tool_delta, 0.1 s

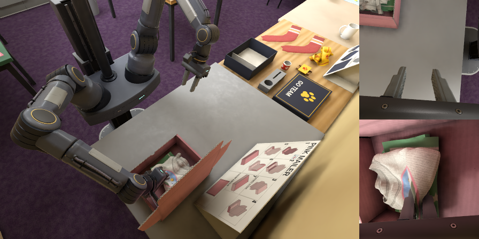R -45 788 226, 40 84 37, -61 55 -58, 8. L 49 612 581, -27 93 -26, -69 0 73, 42. Base. Camera 832, 1 83 55, 100 -2 0

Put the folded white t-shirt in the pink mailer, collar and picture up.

R500501499500500500515 L500500500
